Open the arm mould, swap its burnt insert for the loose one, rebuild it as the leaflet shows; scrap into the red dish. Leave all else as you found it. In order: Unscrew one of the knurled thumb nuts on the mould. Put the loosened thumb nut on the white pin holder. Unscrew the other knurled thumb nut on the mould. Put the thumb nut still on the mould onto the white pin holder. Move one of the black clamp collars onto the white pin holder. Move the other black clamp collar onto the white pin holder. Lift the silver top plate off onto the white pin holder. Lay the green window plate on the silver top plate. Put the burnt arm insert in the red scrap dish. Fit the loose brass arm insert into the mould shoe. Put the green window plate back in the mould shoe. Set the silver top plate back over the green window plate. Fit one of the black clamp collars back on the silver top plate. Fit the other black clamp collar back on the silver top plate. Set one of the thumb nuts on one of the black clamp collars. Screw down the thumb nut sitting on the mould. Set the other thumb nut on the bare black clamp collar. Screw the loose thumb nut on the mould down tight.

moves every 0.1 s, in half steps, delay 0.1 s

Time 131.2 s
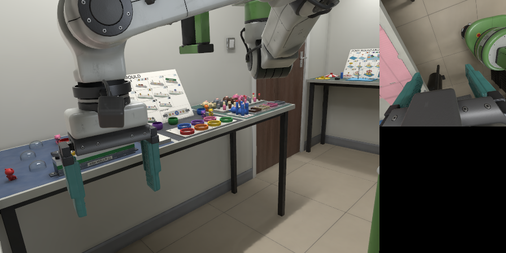C516 R474546334500600500584500554094e550473363

hold
R500494500
R500482500e500482500
R500464500e500464500
R500450500e500452500
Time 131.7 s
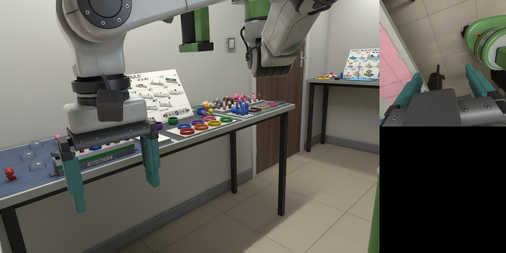C516 R474542334500600500584500554094e550469363

R500444500e500452502
R502452500e500456502
R502462500e500462500
R500464500e500462498
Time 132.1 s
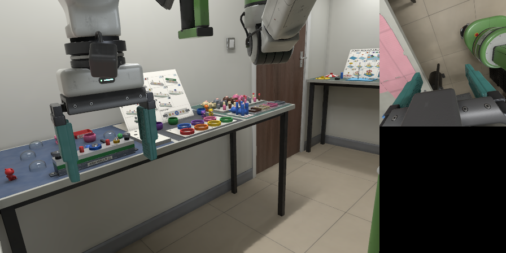C516 R474531334500600500584500554094e550460363

R500466500e500462498
R500478500e500472498
hold
hold
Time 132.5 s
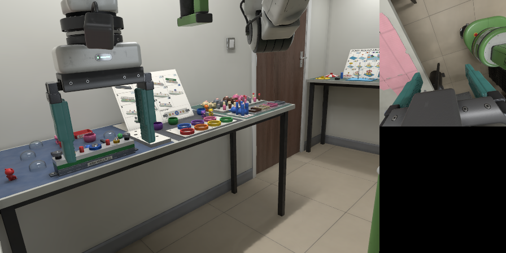C516 R474527334500600500584500554094e550454363

hold
R500498500
hold
B501501500
B504509500
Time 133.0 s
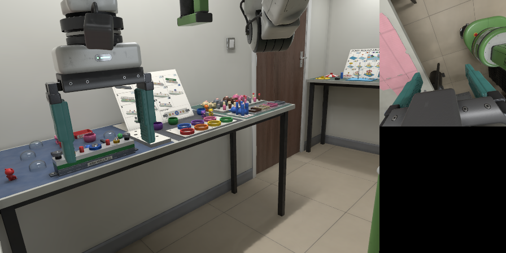C516 R474527334500600500584500554094e550454363

B509522500
B514535500
B519544500
B521550500
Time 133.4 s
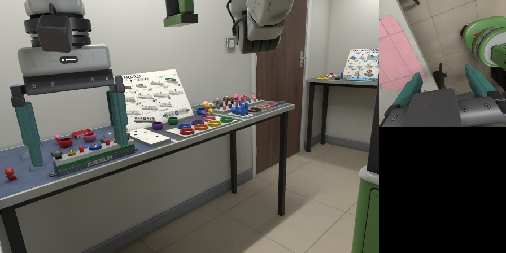C516 R456528330500600500584500554094e535454360

B522551500
B520546499
B516537499
B511525500
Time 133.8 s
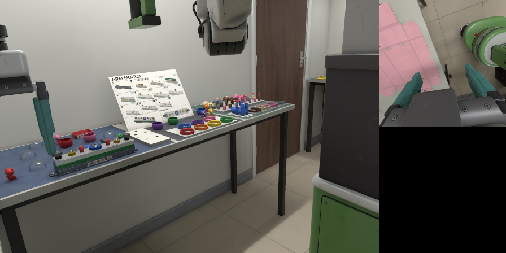C516 R438528328500600500584500554094e514454357

B505512500
hold
hold
hold
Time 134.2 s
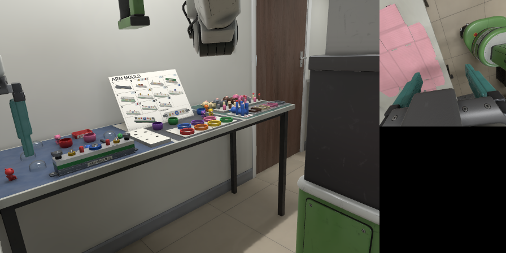C516 R435528327500600500584500554094e511454356

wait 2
E495501
E476506
E447513
E415520
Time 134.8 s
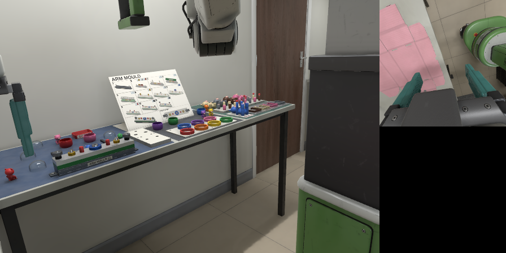C516 R435528327500600500584500554094e511454356

E386527
E364532
E352535
E350535
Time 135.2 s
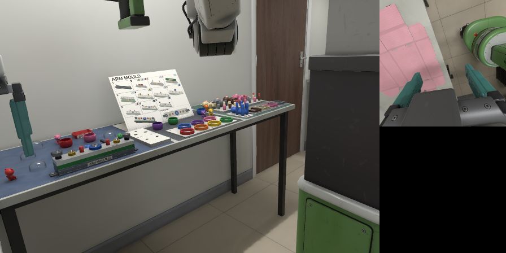C516 R435528327500600500584500554094e511454356

E360533
E380528
E409522
E443514
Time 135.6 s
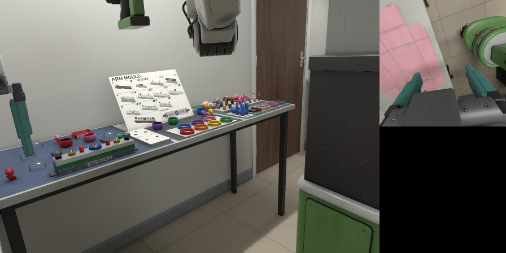C516 R435528327500600500584500554094e511454356

hold
hold
hold
hold
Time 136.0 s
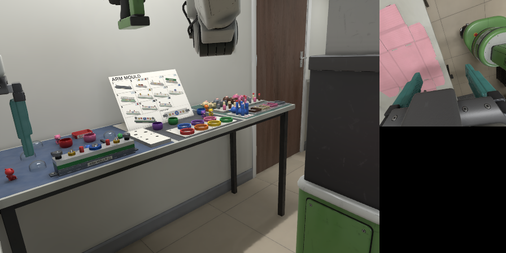C516 R435528327500600500584500554094e511454356

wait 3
Re505516493
Re511536486
Re511548484
Re509554483
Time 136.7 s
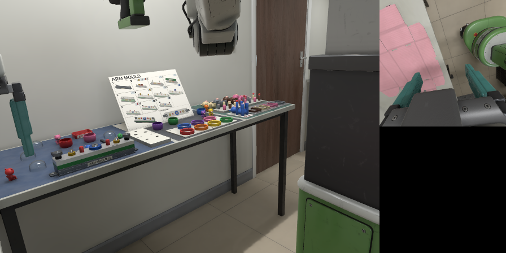C516 R435528327500600500584500554094e512460354

Re507552485
Re504552487
Re502556488
R499502506500504500460e499544492
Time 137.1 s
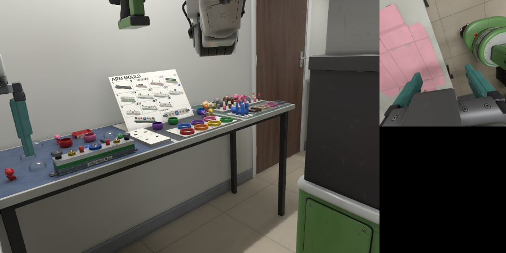C516 R435527327500600500584500554094e514472351

R495504519500512500460e499526496
R489506543500524500460
R484510572500538500460
R484516595500552500460
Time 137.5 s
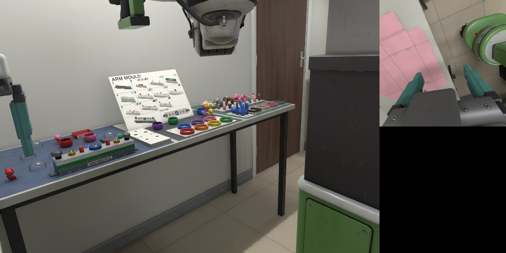C516 R433529333500600500590500543078e514476350

R489518606500558500500e498506500
R494518610500560500500e498504500
R500516611500560500500e496506499
R504518610502560500500e488510500
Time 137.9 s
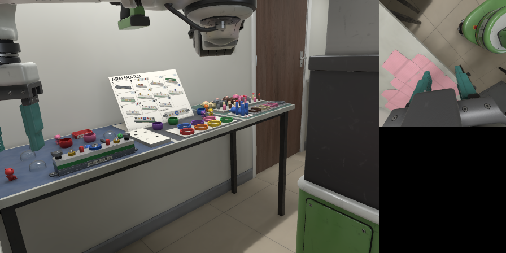C516 R431532355500600499600500503043e513477350

R506518609502558500500e482510501
R508518609500558500500e480510501
R508518611500560500500e471512501
R506518610502560498500e457512505
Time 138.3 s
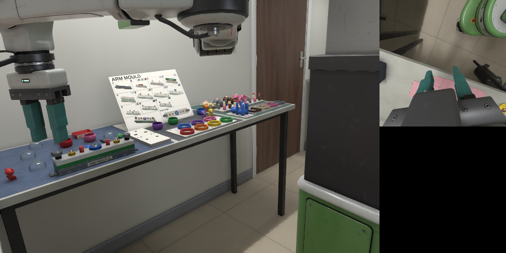C516 R432536378500600499592500460043e509479350

R506518609502558498500e452510506
R506518609500558500500
R508518609500560500500
R508518611502560500500
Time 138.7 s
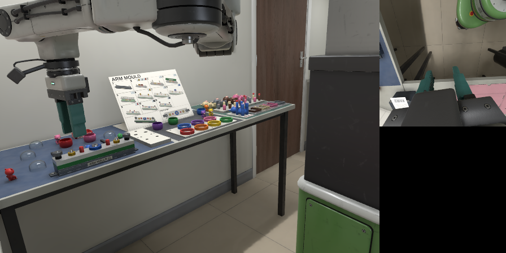C516 R433540402500600499566500425043e497482352

R508518609502558500500e423512524
R506518609500558500500e416506529
R506518609500558500500e408504539
R506518610500558500500
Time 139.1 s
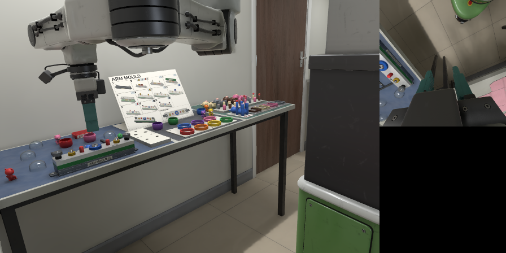C516 R434544425500600500528500404043e479484358

R508516611500560500500
R508518609500560498500e402534563
R508518609502558498500
R506518609502558500500
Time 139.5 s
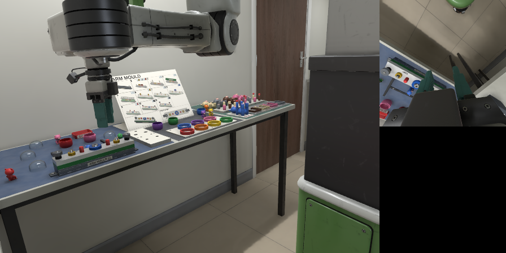C516 R435548448500600500485500401043e458489372

R506518609500560500500
R506518610500560500500e419508598
R506518610502558500500e429520600
R509518607502558500500e440546604
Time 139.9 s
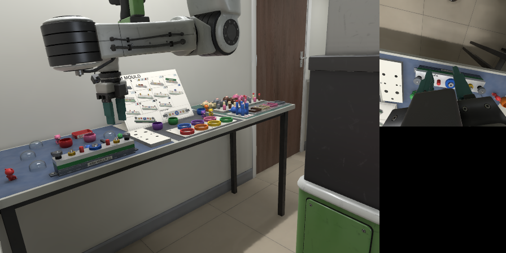C516 R436552471500600500444500417043e440492392

R507518605500556500500e450564605
R507514592502550500500e464546595
R504522560502532500500e480518561
R501518529502516502500
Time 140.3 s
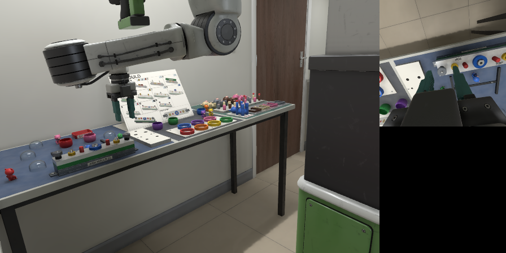C516 R437557493501600500416500445043e432501410

R500508510
R502502502500502500500
R500500500
hold
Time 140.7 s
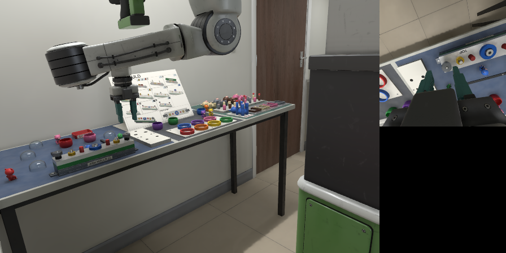C516 R437558494500600500415500448043e431501412

hold
R498506500
R493516503500502500500
R487534506500506500500
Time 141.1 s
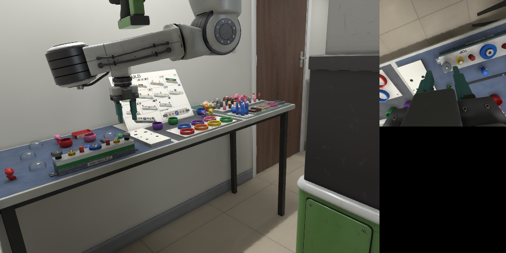C516 R437559494500600500415500448043e431502412

R482550509500508500500
R485554508500508500500
R491548507
R497538504502502500500
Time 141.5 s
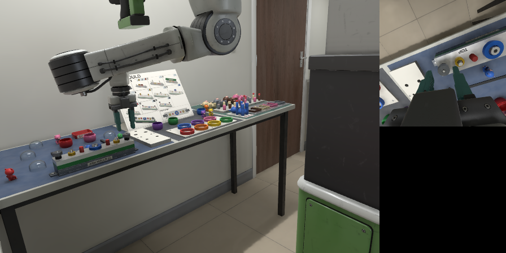C516 R434569496500600500412500452043e432508413

R500528500502500500460
R500516498500500500460
R500506500500500500460
hold
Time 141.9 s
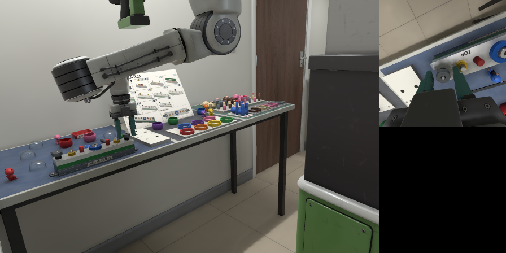C516 R434574496500600500412500453043e433510413

hold
R500498500500500500462
hold
hold
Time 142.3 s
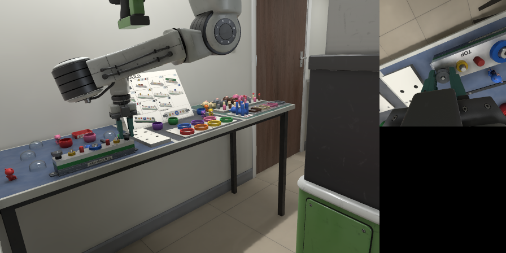C516 R434574496500600500412500453029e433510413

R500498500500498500500
R500498500500460500500
R500498500500412500500e504516501
R500498500500382500500
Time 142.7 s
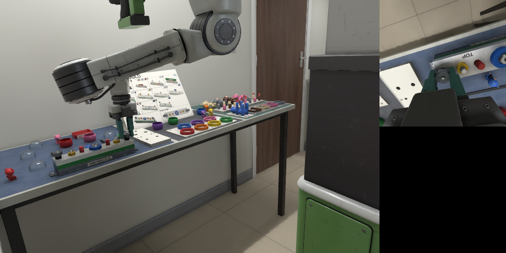C516 R434574496500600500438500422028e433512413

R500498500500376500500
R500498500500376500500
R500498500500376500500
R500498500500376500500
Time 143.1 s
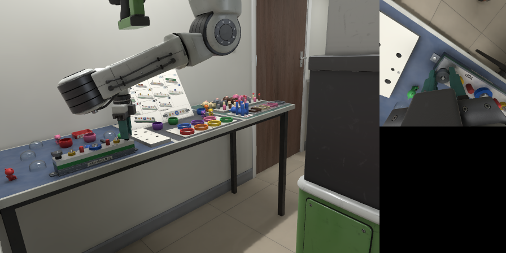C516 R434574496500600500512500401028e436520413

R500498500500376500500e513534504
R500498498500376500500
R500498498500376500500
R500498498500376498500
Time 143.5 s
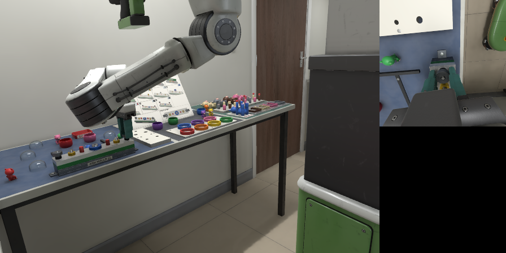C516 R434574496499600500585501448028e439528414

R500498498500376498500e519542509
R500498498500376500500
R500498498498378500500
R500498498500378498500
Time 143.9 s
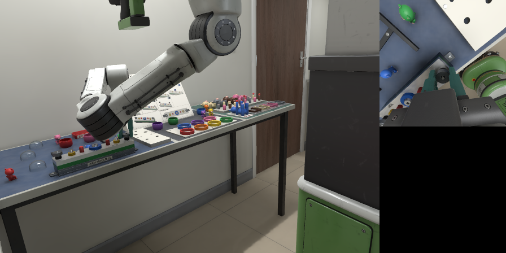C516 R433574496500600500594500534028e443538417

R500498498500376500500e528546517
R500498498500376500500e524536516
R500498498500376498500e512520510
R500498498500376498500e504506503
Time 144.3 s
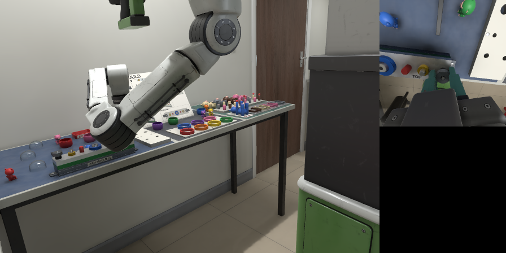C516 R433574496500600500521500598028e448545420

R500498498500376500500e500500500
R500498498500376500500e500498500
R500498498500376500500e500498500
R500498500500376500500e498498500
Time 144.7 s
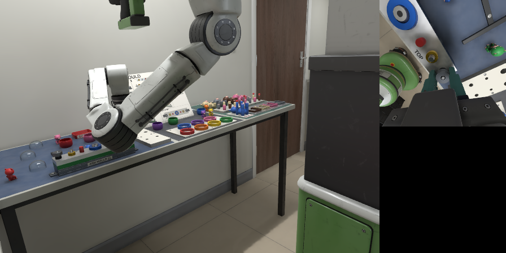C516 R433574496500600500445500584028e448546420

R500498500500380500510e498498500
R500498500500418500508e498498500
R500498500500464500500
hold
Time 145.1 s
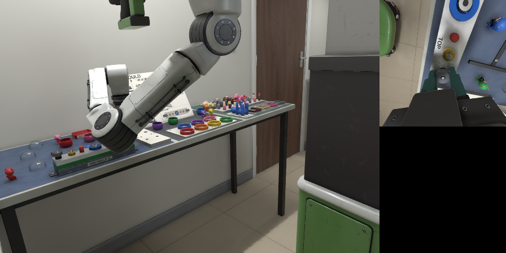C516 R433574496500600500407500538038e448546420

R502500500
hold
hold
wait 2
R500498502500548500500e462438475
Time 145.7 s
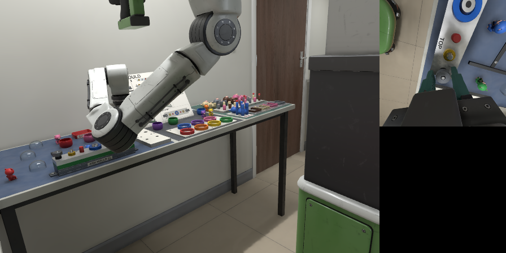C516 R433574496500600500408500538036e448546420

R500500500500596500500e447408467
R499498496500618500500
R502500500500622500500e474446486
R500498500500624500500
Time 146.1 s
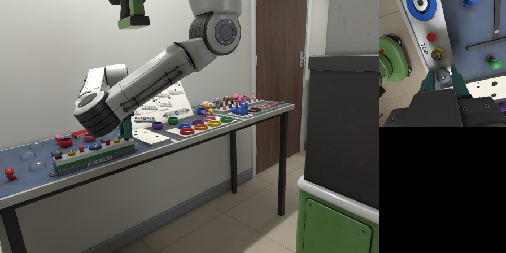C516 R434574496500600500471500596036e440530415

R500498500500624500500
R500500500500624500500e483458495
R500500500500624500500
R500498498500622500500
